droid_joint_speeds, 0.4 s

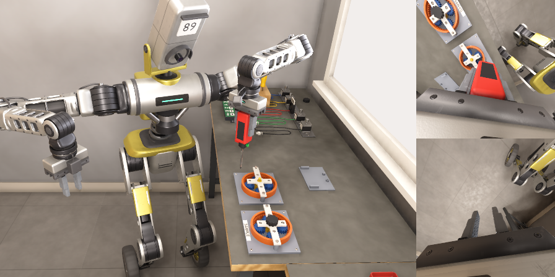R joints 122 93 -109 131 -83 101 6, 289 -360 116, 0 0 -100, -53 84 0, 30. L joints -35 131 65 123 -52 88 3, 313 179 233, 1 0 -100, -89 -46 -1, 42. Torso joints 320. Base. Camera 1166 -314 773, -79 34 -51, 37 93 4

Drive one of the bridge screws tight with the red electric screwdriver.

[0.00, 0.00, 0.00, 0.00, 0.00, 0.00, -0.01, 0.73, 0.20, -0.77, -0.17, 0.32, -0.22, 0.37, -0.21, 0.71, 0.000, 0.000, 0.000, 0.000]
